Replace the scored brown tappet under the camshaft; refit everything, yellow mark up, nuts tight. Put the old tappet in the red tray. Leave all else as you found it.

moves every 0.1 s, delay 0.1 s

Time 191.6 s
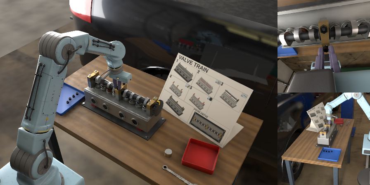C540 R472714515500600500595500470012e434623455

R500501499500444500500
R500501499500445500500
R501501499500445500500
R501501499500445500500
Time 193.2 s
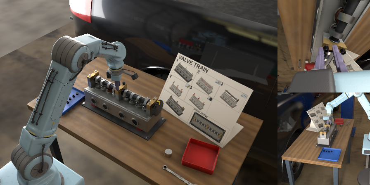C540 R474714514501600500512500599021e444624448

R498501498500509500500
R497501498500522500500e490497503
R497500500500539500500
R496500502501550500500
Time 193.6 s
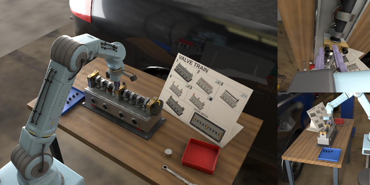C540 R473714513500600500536500593021e441623449

R496500503501554500500
R497499504500555500500
R498500505500556500500
R498500505500555500500
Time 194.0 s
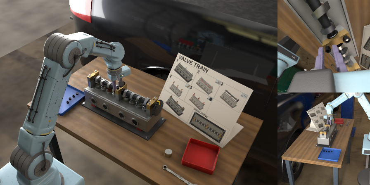C540 R471714515500600500593500538021e436623453

R500500505500555500500
R501501505500555500500
R502500504500556500500
R502499504501556500500
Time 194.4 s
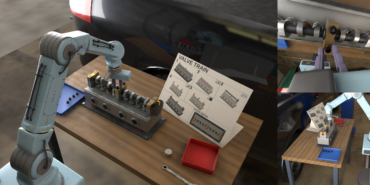C540 R471714516500600500594500466021e432623456

R503500504501554500500
R504501503500555500500
R505501502500556500500
R505500501500555500500
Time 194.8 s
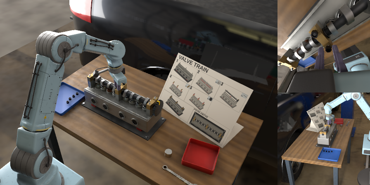C540 R473714518500600500537500407021e427625461

R505499500500555500500
R505500499500556500500e486506513
R504500497501555500500e485506512
R503500496501555500500
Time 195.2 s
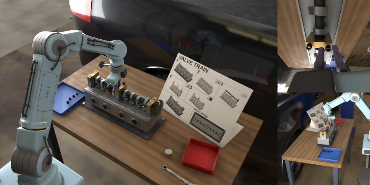C540 R475714518501600500447500415021e421628468

R503500496500555500500
R503500496500555500500
R501501495501556500500
R500500495501555500500
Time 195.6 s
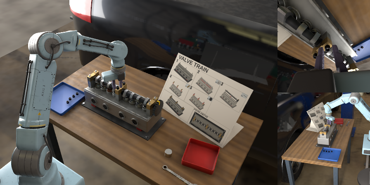C540 R476714516500600500402500482021e414631473

R499500495500555500500
R498500497500548500500
R497500499500532500500
R497500500500516500500
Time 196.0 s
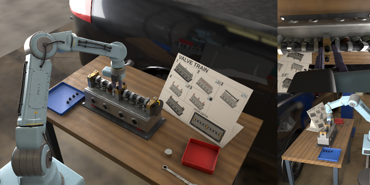C540 R475714514500600500416500554021e408635478

hold
hold
hold
R498501501500499500479
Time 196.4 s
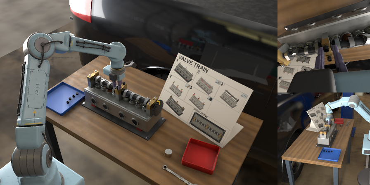C540 R475714514500600500421501561021e407635478

hold
hold
hold
hold
